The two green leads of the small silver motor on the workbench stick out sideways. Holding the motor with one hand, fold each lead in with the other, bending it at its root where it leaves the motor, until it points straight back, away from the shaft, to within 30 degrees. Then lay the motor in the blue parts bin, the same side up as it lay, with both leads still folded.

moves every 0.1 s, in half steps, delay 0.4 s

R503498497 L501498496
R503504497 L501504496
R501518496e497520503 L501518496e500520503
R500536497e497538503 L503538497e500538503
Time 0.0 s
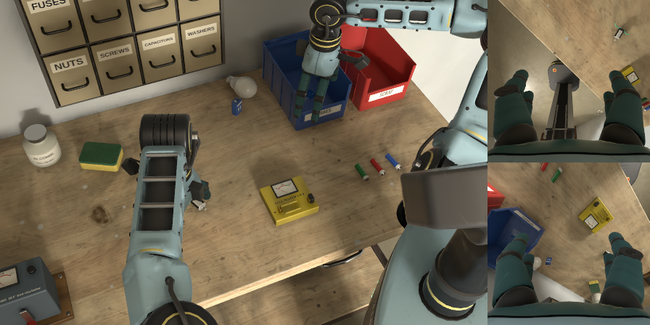C552 R538697451500600500461500408111t519434631i519566631m481566631r481434631e610635425 L471697374500600500539500592112t519566631i519434631m481434631r481566631e480644297

R500550497e497550503 L501552499e500552503
R501554499e499552501 L501556499e500554503
R503550497e499552501 L500550497e500552503
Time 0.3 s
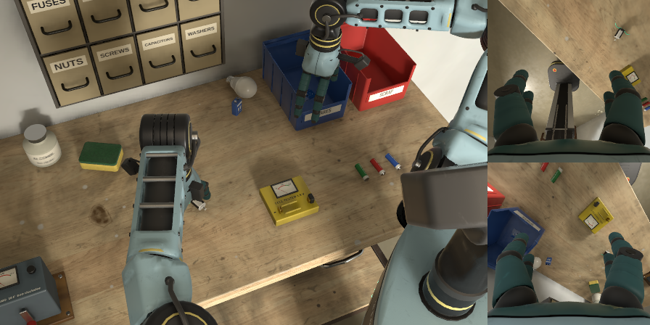C552 R538697451500600500461500408111t519434631i519566631m481566631r481434631e610635425 L471697374500600500539500592112t519566631i519434631m481434631r481566631e480644297

R503536497e499546499 L501536496e503544503
hold
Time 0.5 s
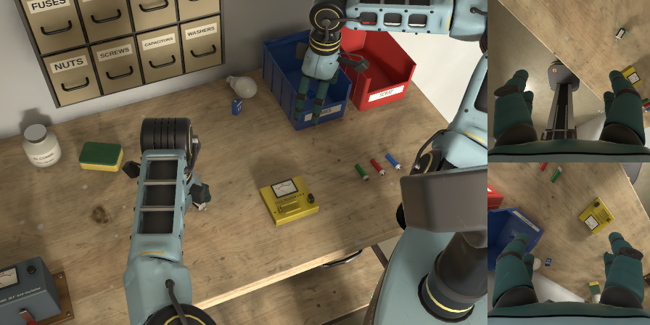C552 R538700451500600500461500408111t519434631i519566631m481566631r481434631e610638426 L472700373500600500539500592112t519566631i519434631m481434631r481566631e479647297

R501504496
hold
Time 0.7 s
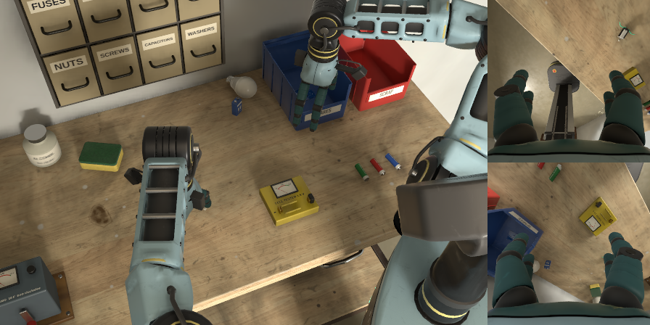C552 R537703451500600500461500408111t519434631i519566631m481566631r481434631e610642426 L471704374500600500539500592112t519566631i519434631m481434631r481566631e479651297

hold
hold
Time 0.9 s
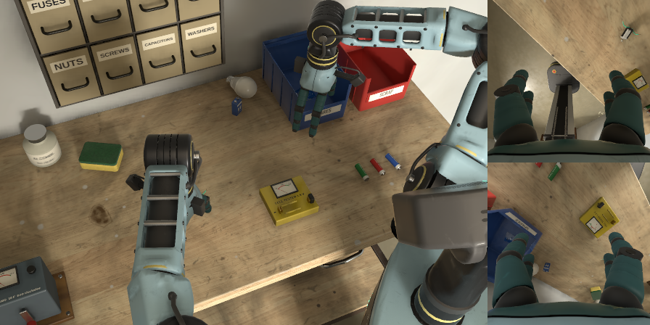C552 R538709451500600500461500408111t519434631i519566631m481566631r481434631e610646426 L471709374500600500539500592112t519566631i519434631m481434631r481566631e479655297

R481504485500502500500t500502501i500497501m500497501r500503501 L499500480t500495500i500505500m500505500r500495500
R456510474500506500500t500508503i500488504m500488504r500512504 L497500459t500489500i500511500m500511500r500489500
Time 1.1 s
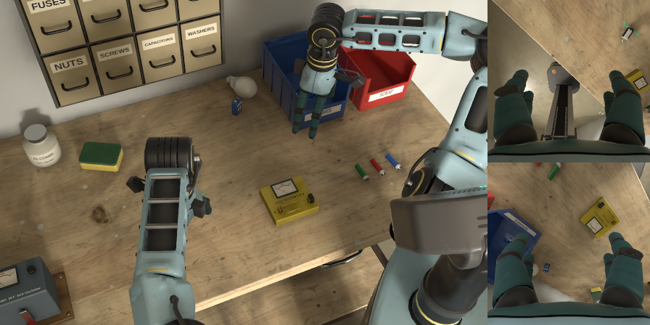C552 R538709451500600500461500408111t519434631i519566631m481566631r481434631e610648425 L471709374500600500539500592112t519566631i519434631m481434631r481566631e480657297

R429518456500510500500t500504500i500496500m500496500r500504500 L492498438t500488500i500512500m500512500r500488500
R408522446501514501500t500507499i500498499m500498499r500502499 L490498428t500489500i500511500m500511500r500489500
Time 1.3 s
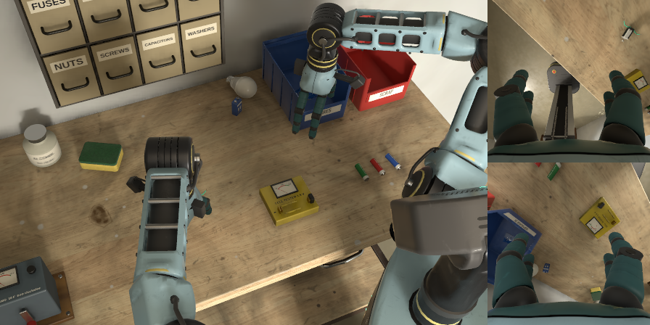C552 R538709451500600500461500408111t519434631i519566631m481566631r481434631e610647425 L471709373500600500539500592112t519566631i519434631m481434631r481566631e480657297

R391526438501516501500t500500498i500501498m500501498r500499498 L490500431t500489500i500511500m500511500r500489500
R382530433500520503500t500506499i500494499m500494499r500506499 L493500442t500490500i500511500m500511500r500489500
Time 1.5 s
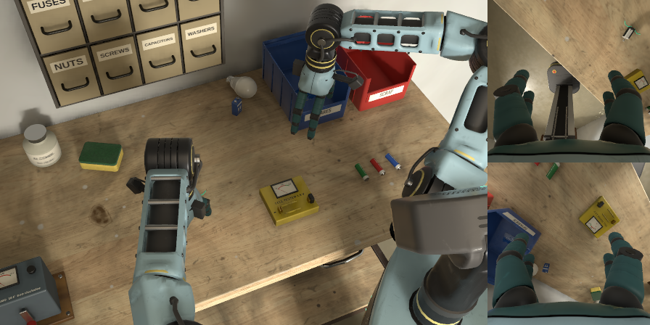C552 R537709451500600500461500408111t519434631i519565631m481565631r481435631e609647426 L471710373500600500539500592112t519565631i519435631m481435631r481565631e479657296

R378532429500522503500t500504499i500492499m500492499r500508499 L497500462t500492501i500513501m500513501r500487501
R377532428499524504500t500509499i500492499m500492499r500508499e371482490 Lt500497500i500503500m500503500r500497500
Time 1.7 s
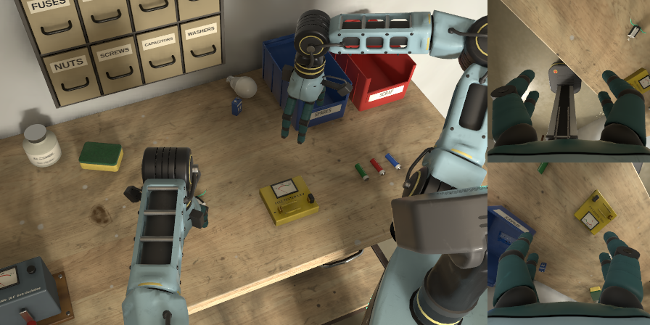C552 R529711447501600500457500410103t519440633i519559633m481559633r481441633e605647428 L471709367500600500539500592094t519554631i519445631m481445631r481555631e477656292

R377532428499522504500t500505500i500497500m500497500r500503500e374506496 Lt500491499i500513499m500513499r500487499
R377536428499522504500t500506500i500495500m500495500r500505500e377528501 Lt500480497i500528495m500528495r500472495
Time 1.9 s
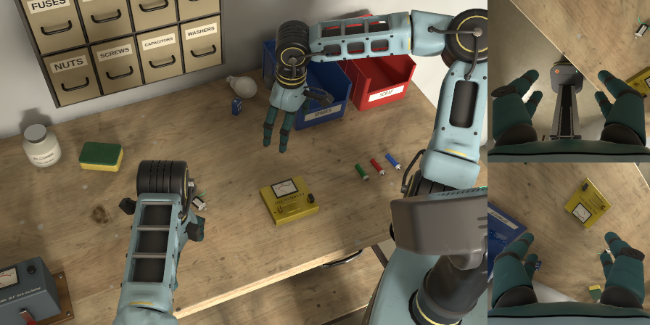C552 R520713442501600501453501412102t519441631i519560632m481560632r481440632e597645429 L469710361500600500539500592081t519548631i519451631m481451631r481549631e475655286

R382548430499522504500t500506500i500495500m500495500r500505500e380548504 Lt500502499i500498499m500498499r500502499
R390562434499520504500t500506500i500490500m500490500r500510500e388558501 Lt500509500
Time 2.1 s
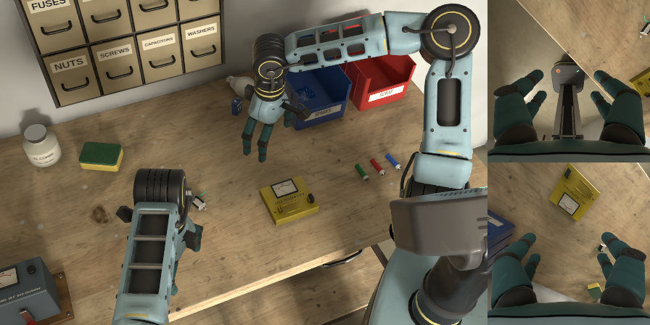C552 R512716438502600501448502414094t519445631i519555632m481555632r481445632e586642429 L469710359500600500539500592072t519544632i519456632m481456632r481544632e474655282

R411580446499518504500t500506500i500495500m500495500r500505500e404558496 Lt500512501i500484501m500484501r500516501
R437592459499514504500i500495500m500495500r500505500e422552493
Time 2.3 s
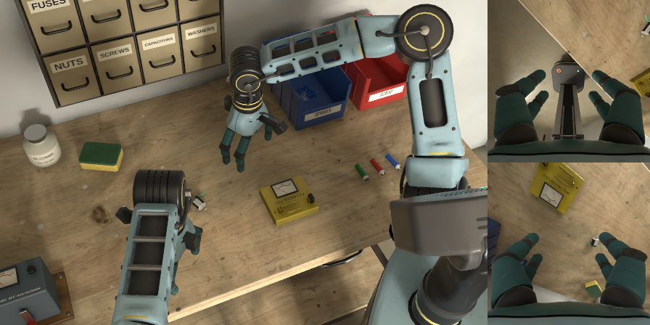C552 R499719431502600501441502419085t519450631i519552631m481552631r481448631e574641428 L469710358500600500539500592060t519538631i519462631m481462631r481538631e474655282

R465588476t500504500i500495500m500495500r500505500
R485572486t500510500i500485499m500485499r500515499
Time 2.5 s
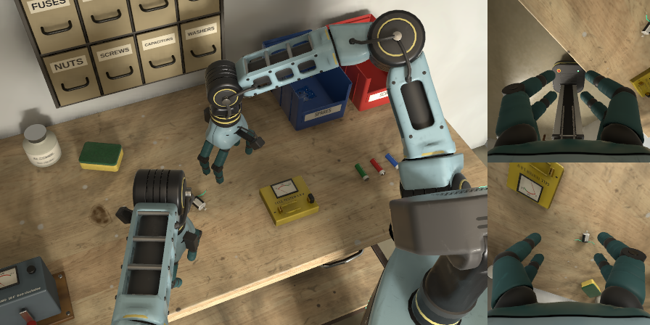C552 R489723425502600501436502423078t519454631i519548631m481548631r481452631e564644428 L469710358500600500539500592050t519535631i519469631m481469631r481531631e474655282

R497546494t500503500i500496500m500496500r500504500
R500522497t500498500i500502500m500502500r500498500
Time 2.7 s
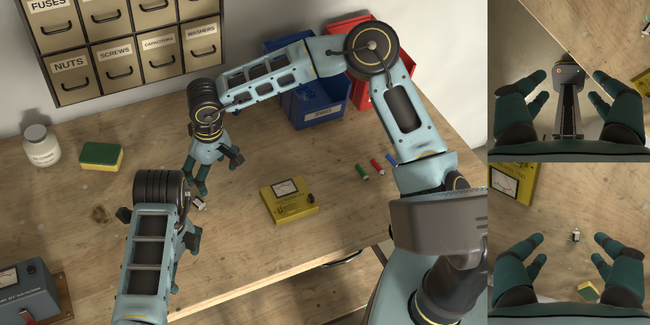C552 R481730421502600501432502427071t519457631i519544631m481544631r481456631e555649428 L469710358500600500539500592067t519542631i519459631m481459631r481541631e474655282

Rt500495500
hold
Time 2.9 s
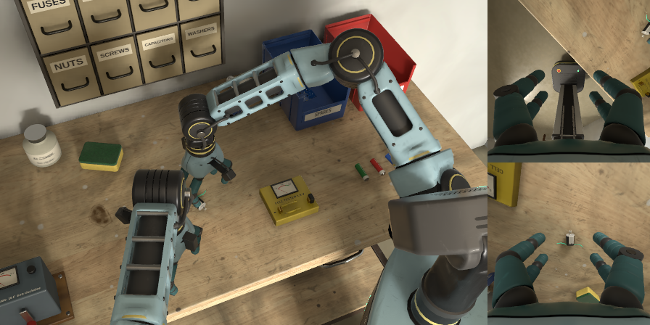C552 R478738419501600500430501428065t519460631i519541631m481541631r481459631e549653427 L469710358500600500539500592069t519543631i519458631m481458631r481542631e474655282

hold
hold
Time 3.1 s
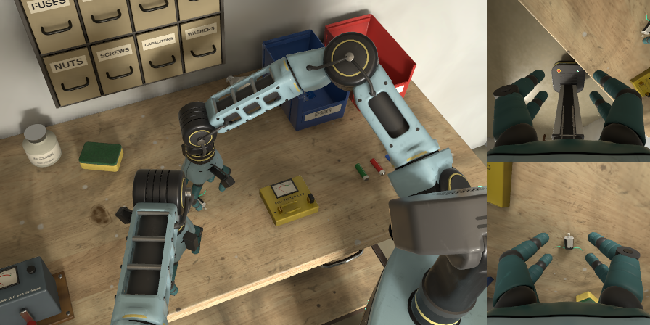C552 R478742419501600500430501428056t519464631i519536631m481536631r481464631e547655427 L469710358500600500539500592069t519543631i519458631m481458631r481542631e474655282

hold
R503498497
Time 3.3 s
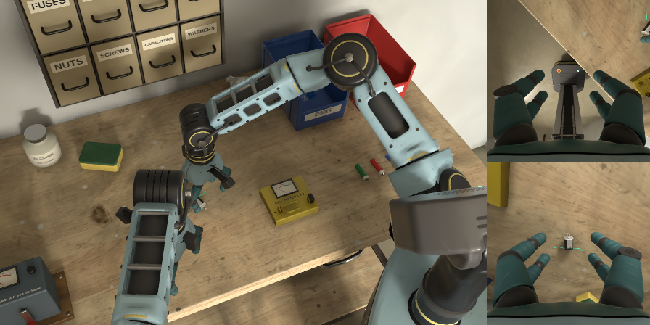C552 R478742419500600500430500428063t519460631i519540631m481540631r481460631e547655427 L469710358500600500539500592069t519543631i519458631m481458631r481542631e474655282

R504496496 L501498496
L503498494
hold
L503498497
hold
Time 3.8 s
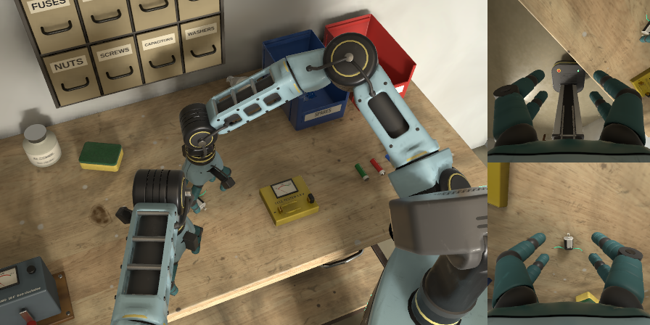C552 R478742419500600500430500428065t519459631i519541631m481541631r481459631e547655427 L469710358500600500539500592069t519543631i519458631m481458631r481542631e474655282

hold
R503512497t500502500i500497500m500497500r500503500
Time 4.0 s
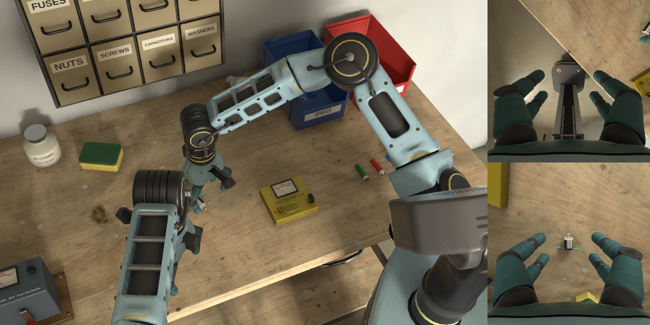C552 R478742419500600500430500428065t519459631i519541631m481541631r481459631e547655427 L469709358500600500539500592069t519543631i519458631m481458631r481542631e474655281

R503528497t500505500i500492500m500492500r500508500
R503544497t500505500i500495500m500495500r500505500
R501554499t500510500i500491500m500491500r500509500
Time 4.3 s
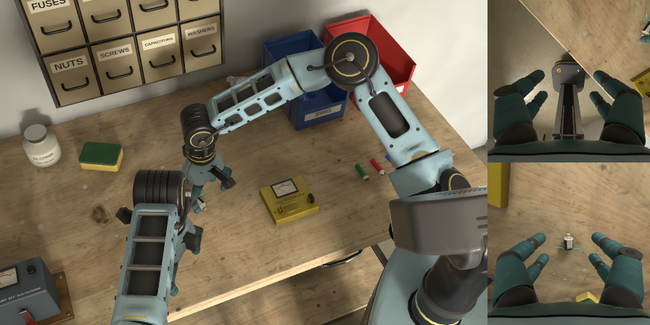C552 R478742419500600500430500428065t519459631i519541631m481541631r481459631e547655427 L469709358500600500539500592069t519543631i519458631m481458631r481542631e474655281

R500558500t500503500i500496500m500496500r500504500
R501554499t500505500i500492499m500492499r500508499e483534504
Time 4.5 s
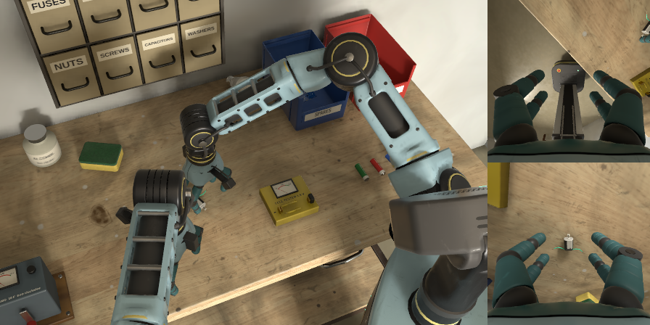C552 R478742419500600500430500428064t519460631i519540631m481540631r481460631e547655427 L469709358500600500539500592069t519543631i519458631m481458631r481542631e474655281

R501544499t500505500i500495500m500495500r500505500e487532505
R503532497i500495500m500495500r500505500e490528505
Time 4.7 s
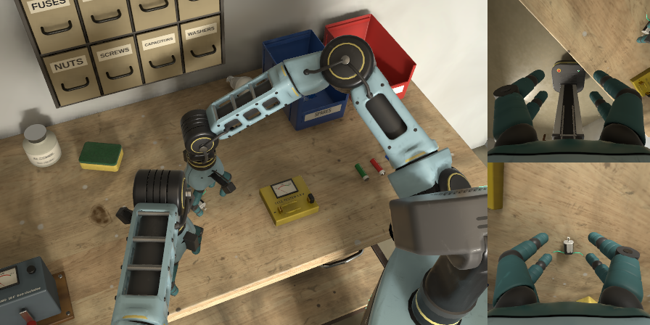C552 R478747419500600500430500428055t519464631i519535631m481535631r481465631e546656427 L469709358500600500539500592069t519543631i519458631m481458631r481542631e474655281

R501520499t500505500i500495500m500495500r500505500
Rt500505500i500496500m500496500r500504500
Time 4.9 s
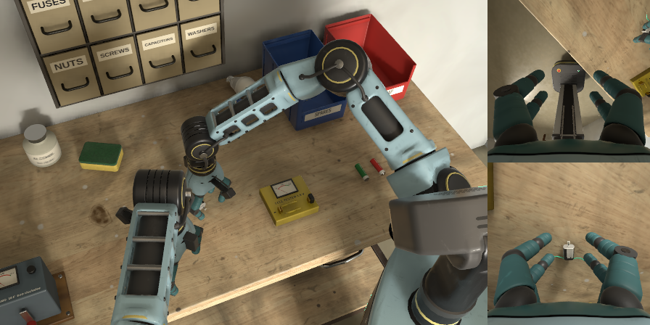C552 R478752419500600500430500428047t519468631i519532631m481532631r481468631e544658427 L469709358500600500539500592069t519543631i519458631m481458631r481542631e474655281

Rt500503499i500495499m500495499r500505499
Rt500504500i500496500m500496500r500504500
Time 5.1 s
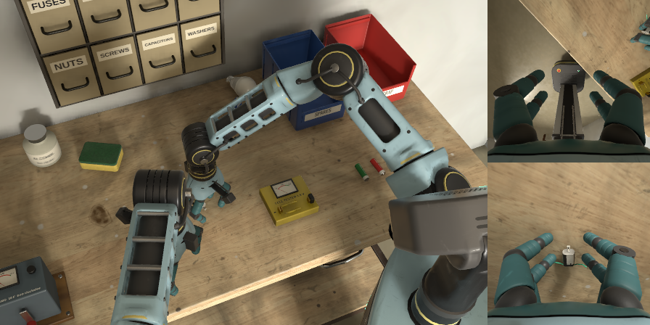C552 R478756419501600500430500428042t519470631i519529631m481529631r481471631e543661428 L469709358500600500539500592069t519543631i519458631m481458631r481542631e474655281

Rt500504500i500495500m500495500r500505500
hold
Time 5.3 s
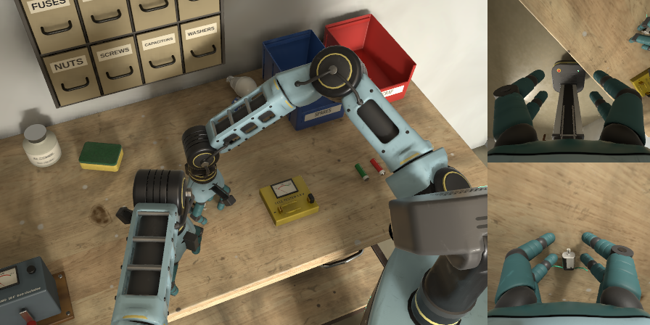C552 R478758419500600500430500428037t519473631i519526631m481526631r481474631e543663428 L469709358500600500539500592069t519543631i519458631m481458631r481542631e474655281

Rt500504500i500496500m500496500r500504500
Rt500504500i500496500m500496500r500504500
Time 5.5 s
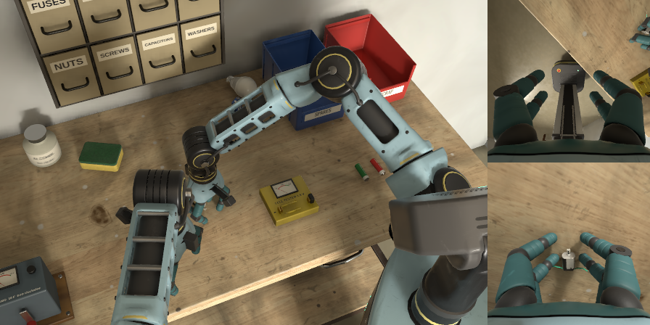C552 R478758419500600500430500428030t519476631i519523631m481523631r481477631e543663428 L469709358500600500539500592069t519543631i519458631m481458631r481542631e474655281

Rt500504500i500496500m500496500r500504500
Rt500504500i500496500m500498500r500499500
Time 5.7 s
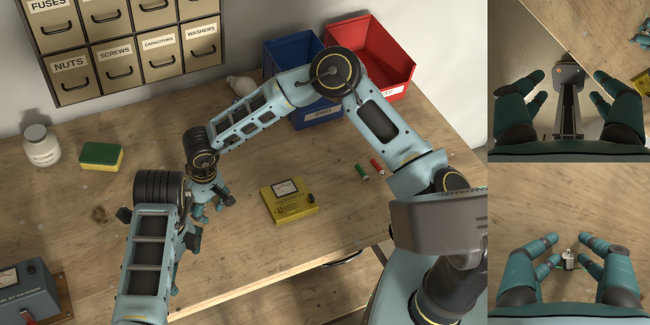C552 R478758419500600500430500428025t519479631i519521631m481521631r481480631e543663428 L469709358500600500539500592069t519543631i519458631m481458631r481542631e474655281

Rt500504500i500496500m500501500r500499500
Rt500504500i500496500
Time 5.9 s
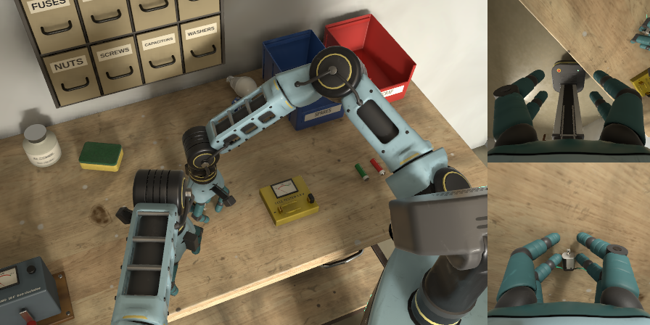C552 R478758419500600500430500428021t519481631i519518631m481519631r481481631e543663428 L469709358500600500539500592069t519543631i519458631m481458631r481542631e474655281

Rt500504500i500496500
Rt500504500i500496500
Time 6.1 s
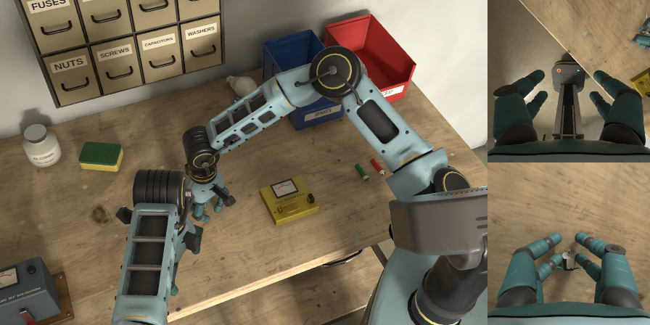C552 R478758419500600500430500428016t519483631i519516631m481518631r481482631e543663428 L469709358500600500539500592069t519543631i519458631m481458631r481542631e474655281

Rt500504500i500496500
Rt500504500i500496500
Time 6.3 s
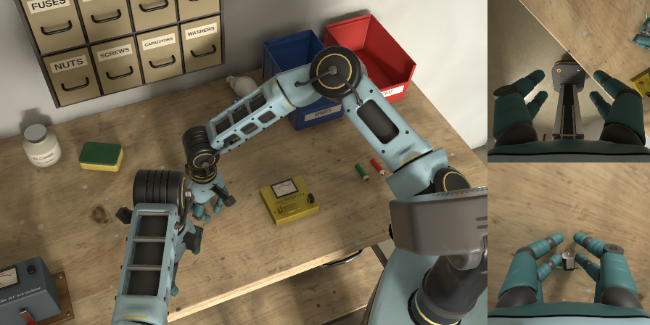C552 R478758419500600500430500428013t519485631i519514631m481518631r481481631e543663428 L469709358500600500539500592069t519543631i519458631m481458631r481542631e474655281

Rt500504500i500496500
Rt500504500i500496500
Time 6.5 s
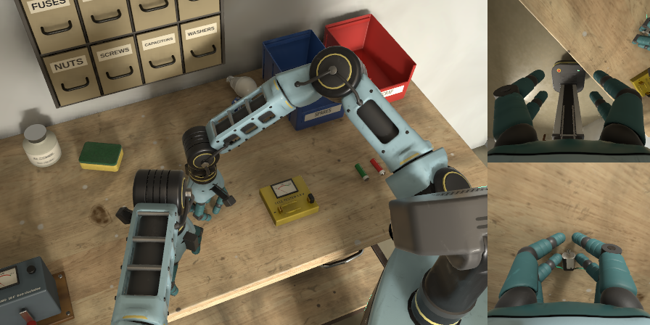C552 R478758419500600500430500428008t519488631i519512631m481518631r481481631e543663428 L469709358500600500539500592069t519543631i519458631m481458631r481542631e474655281

Rt500501499i500497499m500496499r500504499
Rt500505497i500492496m500490497r500510497
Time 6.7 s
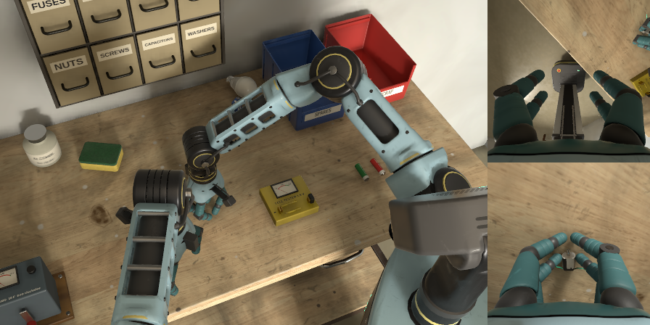C552 R478758419500600500430500428002t519491631i519509631m481519631r481481631e543663428 L469709358500600500539500592069t519543631i519458631m481458631r481542631e474655281

Rt500502500i500497500m500495500r500505500
Rt500502500i500496499m500497499r500503499
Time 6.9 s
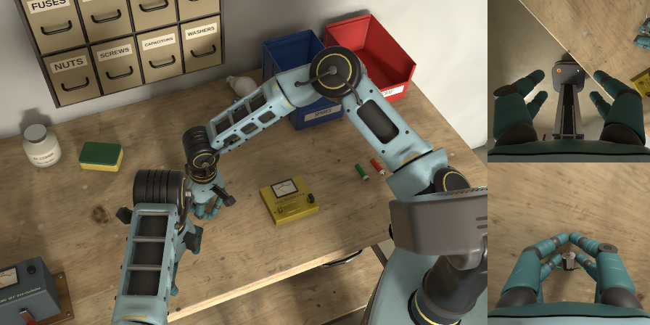C552 R478758419500600500430500428000t519493631i519507631m481519631r481481631e543663428 L469709358500600500539500592069t519543631i519458631m481458631r481542631e474655281

Rt500503499i500495498m500496498r500504498
Rm500496498
hold
Rr500504499
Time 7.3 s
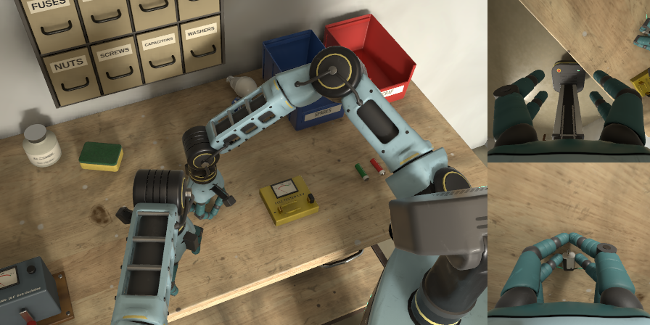C552 R478758419500600500430500428000t519494630i519507631m481517631r481483631e543663428 L469709358500600500539500592069t519543631i519458631m481458631r481542631e474655281

hold
hold
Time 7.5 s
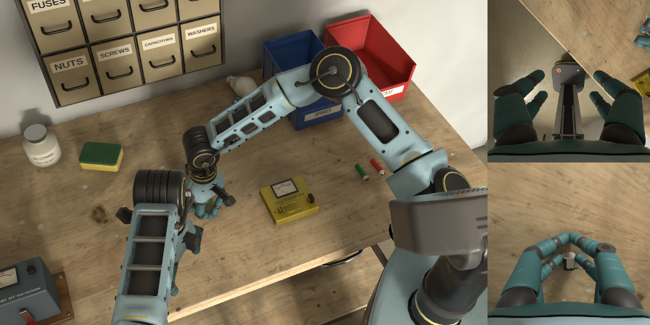C552 R478758419500600500430500428000t519494631i519506631m481517631r481483631e543663428 L469709358500600500539500592069t519543631i519458631m481458631r481542631e474655281

R503474497t500502499i500496498 L511494515511500494500
R503450497499500501500 L520488535522498488500
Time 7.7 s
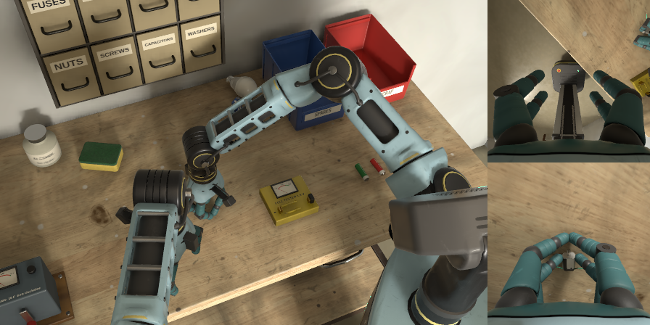C552 R478758419500600500430500428000t519494631i519506631m481517631r481483631e543663428 L469709358500600500539500592069t519543631i519458631m481458631r481542631e474655281

R503418497490502507500 L529484554536496479500
R504398498478502515500t500502499 L534480564546496474500
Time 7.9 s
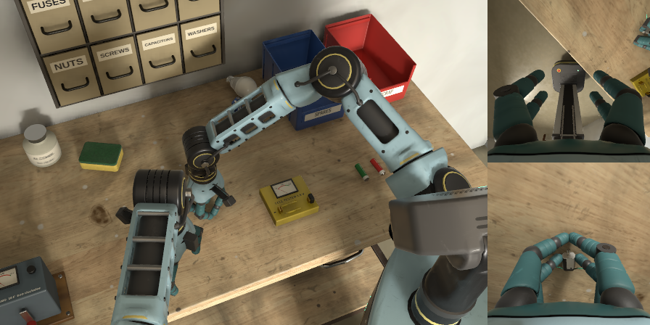C552 R478758419500600500430500428000t519494631i519506631m481517631r481483631e543663428 L469709358500600500539500592069t519543631i519458631m481458631r481542631e474655281

R504384501467504524500 L534480569554496468500
R507378501457504532500e600506548 L534482569558496466500
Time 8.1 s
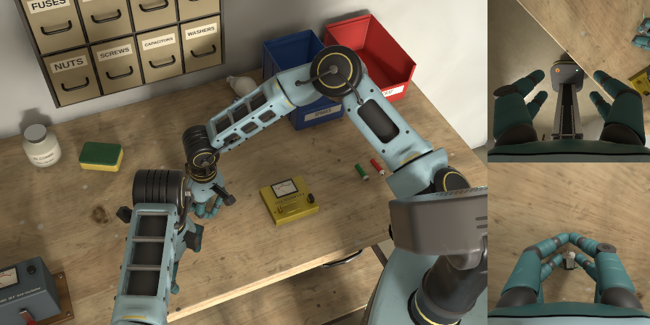C552 R478756419500600500430500428000t519494631i519506631m481517631r481482631e543662428 L470709360502600503539497592069t519543631i519458631m481458631r481542631e474655281

R514382502455504535500e608520548 L533482568559496465500
R523390505451504536500t500502499e609534543 L531484564561496463500
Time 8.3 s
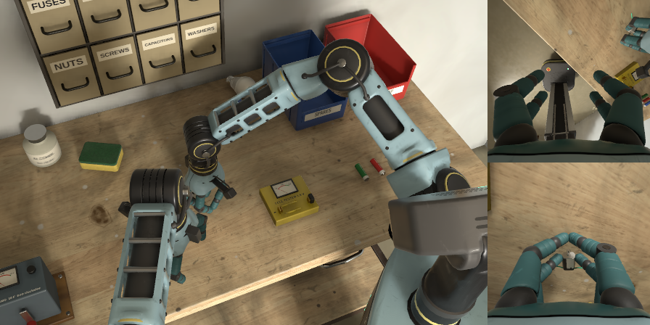C552 R478749419498600497430496429000t519494631i519506631m481517631r481482631e546660429 L473708365508599513537485592069t519543631i519457631m481457631r481543631e474656281

R534400504451504536500e612546538 L530484562561494463500
R544408505451504536500i500497498 L528484561561494463500
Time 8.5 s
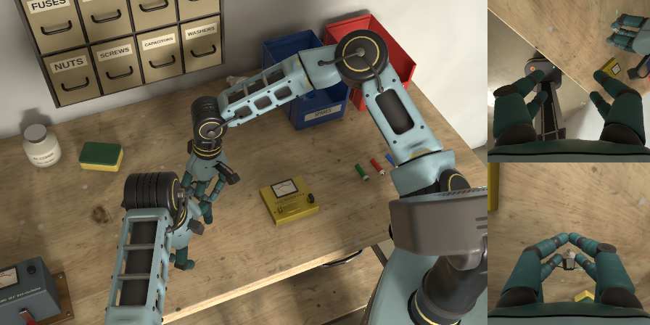C552 R478739419490599488430484430000t519493631i519506631m481517631r481482631e553657432 L476706371517595528534468588069t519543631i519457631m481457631r481543631e472659280

R557418506451504536500 L528484561561494463500
R567426507451504536500 L529486560561494463500
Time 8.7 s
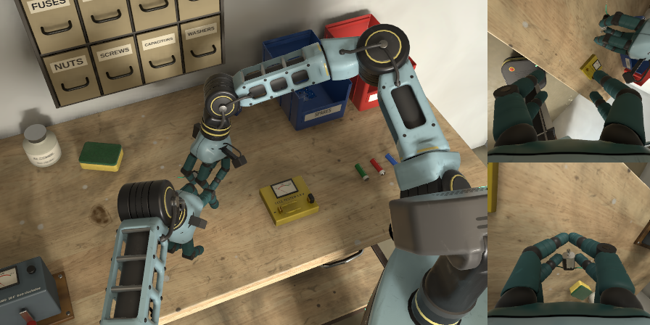C552 R479729419479595475432468435000t519493631i519506631m481517631r481482631e563659436 L479704378526586543529450582069t519543631i519457631m481457631r481543631e470664278

R577434508451504536500 L531486561561494463500
R584438506451502536500 L531488564561494463500
